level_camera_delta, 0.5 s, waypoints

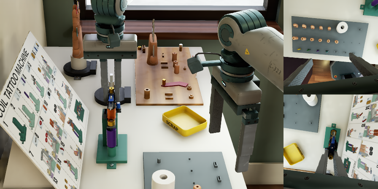R -70 622 1057, 0 100 0, -100 0 -2, 17. L 188 590 803, 0 100 0, -26 0 97, 128. Base. Camera 767, 1 50 86, 100 -1 0

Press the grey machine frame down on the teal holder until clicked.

R500489500500500500483 L500500500 B500500500
